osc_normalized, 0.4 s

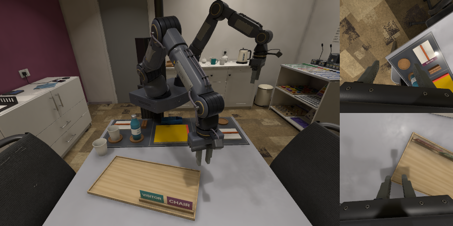R 540 -411 158, -1 0 -100, -58 -81 0, 24. L 519 203 311, 0 0 -100, 0 -100 0, 76. Base. Camera 736 -811 581, -58 67 -46, 76 64 -3

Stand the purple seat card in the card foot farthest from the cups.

[0.053, -0.305, -0.063, 0.007, -0.009, -0.796, 0.57, 0.000, -0.002, 0.000, 0.000, 0.000, 0.000, -0.38, 0.000, 0.000, 0.000]
